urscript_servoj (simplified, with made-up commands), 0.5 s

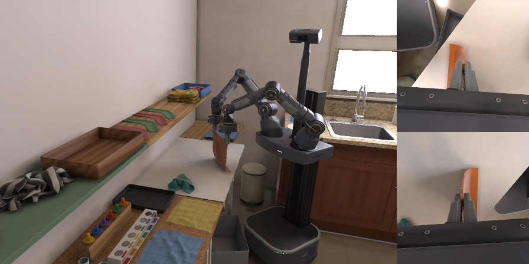R joints -108 -33 -120 112 -62 59 -59, 382 -398 968, 3 -6 -100, -98 20 -4, 3. L joints -44 67 7 70 -29 64 -38, 431 -173 968, 6 10 -99, 98 -20 4, 3. Torso joints 592. Base. Camera 1532 1277 1670, -49 -81 -33, -86 51 1
right: servoj([-1.8863, -0.5716, -2.0998, 1.9485, -1.0846, 1.0270, -1.0275])
right: rq_move(248)
left: servoj([-0.7632, 1.1639, 0.1160, 1.2187, -0.5045, 1.1210, -0.6553])
left: rq_move(248)
set_torso([0.592])
set_base([0.000, 0.000, 0.0000])

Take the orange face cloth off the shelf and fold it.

right: servoj([-1.9294, -0.7512, -2.1021, 1.8726, -1.2903, 1.0359, -0.9243])
right: rq_move(255)
left: servoj([-0.7438, 1.2632, 0.0780, 1.1295, -0.5498, 1.0453, -0.6621])
left: rq_move(254)
set_base([0.000, 0.000, 0.0003])
